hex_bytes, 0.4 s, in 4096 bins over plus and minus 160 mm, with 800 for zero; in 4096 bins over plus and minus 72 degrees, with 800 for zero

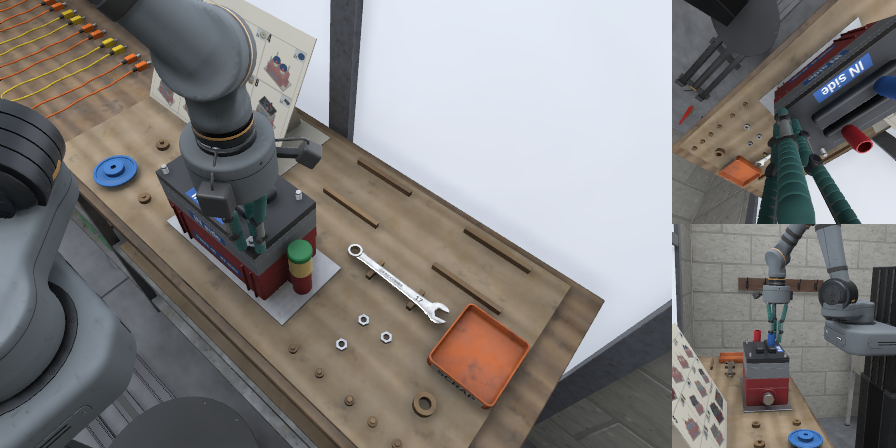R -108 522 350, 0 100 0, -79 0 61, 15. Base. Camera 1560, 2 81 59, 100 -2 0

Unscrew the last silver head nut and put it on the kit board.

8008008008007FF487FFD800800800
